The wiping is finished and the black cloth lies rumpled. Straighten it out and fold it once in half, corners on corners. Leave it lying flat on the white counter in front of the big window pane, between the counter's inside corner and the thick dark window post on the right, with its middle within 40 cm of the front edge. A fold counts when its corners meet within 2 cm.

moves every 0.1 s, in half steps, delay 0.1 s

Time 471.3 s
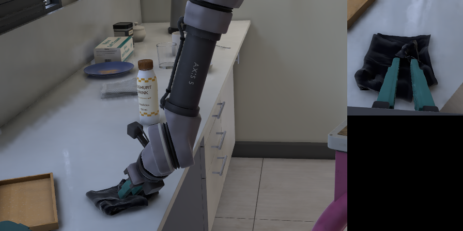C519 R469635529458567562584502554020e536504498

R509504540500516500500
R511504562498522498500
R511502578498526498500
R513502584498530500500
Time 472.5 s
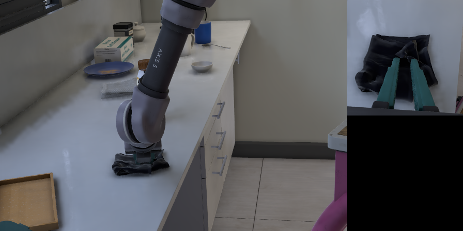C519 R477635573495567574600502504020e529508521

R517502580500526500500
R517502568500522500500
R513502552500516500500
R507502532500510500500
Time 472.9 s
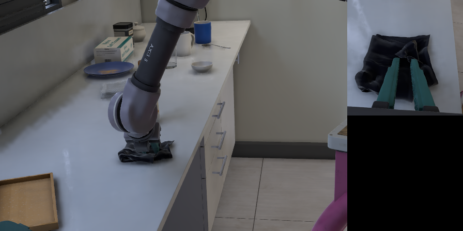C519 R480635589508566574599502487020e527511531

hold
hold
hold
R504496502
R504494502
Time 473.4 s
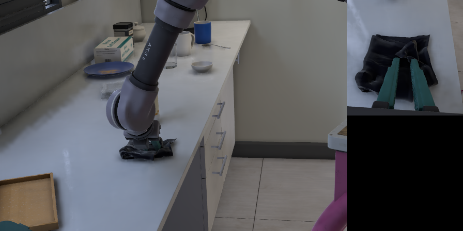C519 R481635591511566574599502484020e527512533

R502494500
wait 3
R502498500500500500490
R502498500500500500490
R502496500500500500490
hold
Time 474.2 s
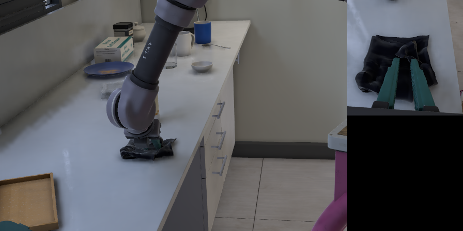C519 R481634592511566574599502484020e527511534

hold
R500498500500500500495
R500498500500500500495
hold
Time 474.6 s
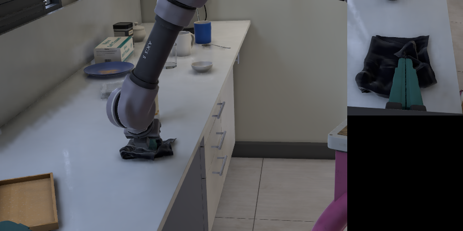C519 R481634592511567574599502484000e527511534

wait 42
R500492498
R496484500
R486476502
R476472504
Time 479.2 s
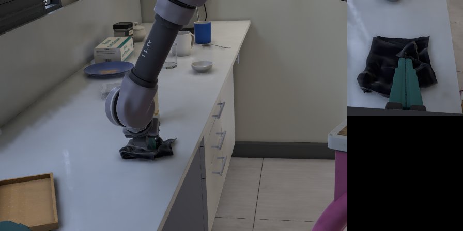C519 R480633592511567574599502484000e527510534

R474472504
R476478504e502498516
R482484502
hold
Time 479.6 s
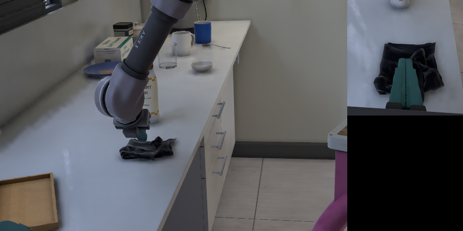C519 R474628593511567574599502484000e528509536

hold
hold
R514498512500496498513
R526500524500492494518
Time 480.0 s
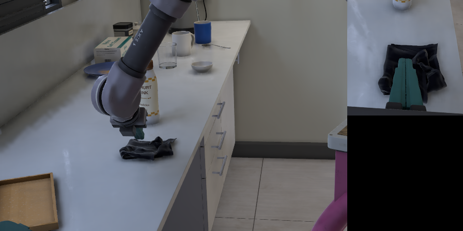C519 R473627593510567574599502485000e528509537

R524508526500492494500
R516518518
R510524512500498498500
R506524506
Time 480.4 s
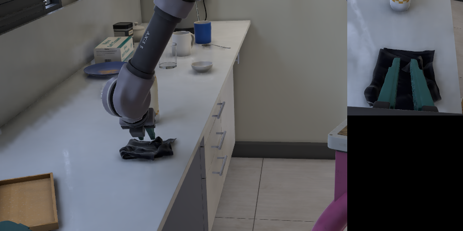C519 R478630598509566574599498489018e528509539

R504518502
R502512502
hold
R502500500
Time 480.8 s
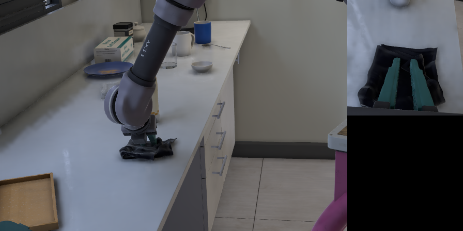C519 R478634599510566574599497489018e527512539

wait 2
R502498500500500500491
R502498500500500500491
R502500500500500502491
hold
R502498498500500500495
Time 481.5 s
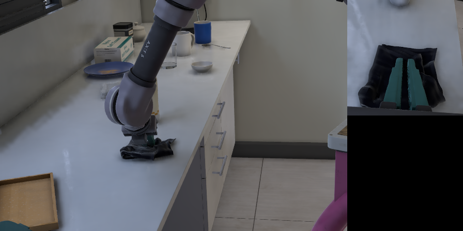C519 R478635599509566574599498489008e527513539

hold
R500498500
hold
R504492502
R510480504
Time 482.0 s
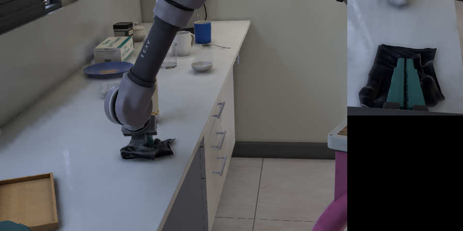C519 R478634599510566574599498489003e527513539

R518472508
R524470512
R520476512
hold
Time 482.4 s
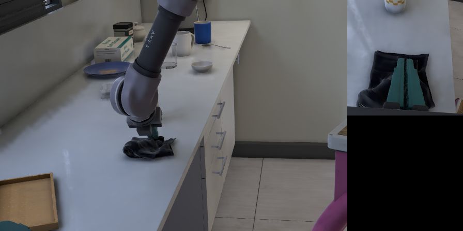C519 R482629601509566574599498490003e529507540

R504496500
hold
hold
R494504494
R488512492
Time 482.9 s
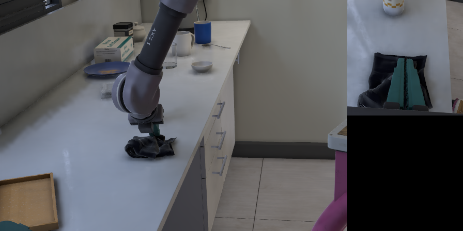C519 R482629601509566574599498489003e529506540

R484518490
R482518490
R488518490
R496514494500500500521
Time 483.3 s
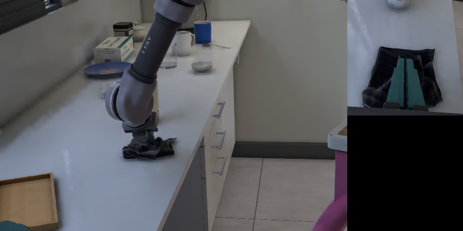C519 R478633599510566574599498489003e527511539

hold
R502500500
hold
R504500500500500502520
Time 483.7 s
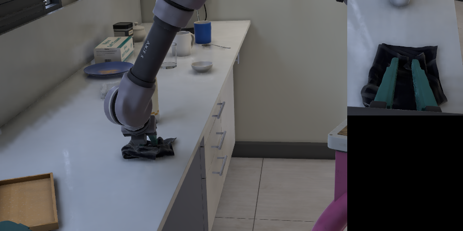C519 R478635599510566574599497489024e527513539

R506498498
R508498498500500500517
R514500498
R518498498
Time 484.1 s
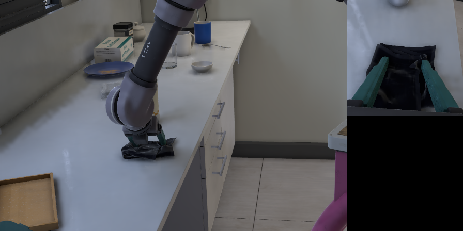C519 R479635599509566575599498489060e527512539

R518498496
R516498496
R514498498
R510496498
